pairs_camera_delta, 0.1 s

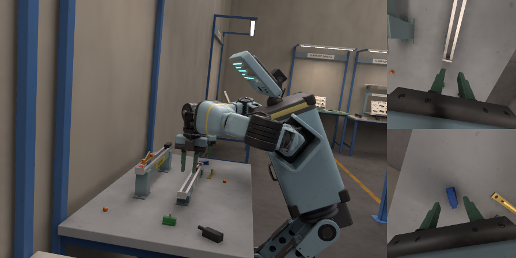R 64 145 1928, -10 98 17, 57 20 -80, 55. L -18 146 1262, -10 98 16, 98 12 -14, 30. Base. Camera 501, 10 -98 -16

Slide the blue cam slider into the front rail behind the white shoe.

R: position x=-3 y=+21 z=+1 rotation rx=+0.0 ry=-0.1 rz=-0.1 | L: position x=-1 y=+0 z=+0 | base forward=+0 left=+0 turn_left=+0.0
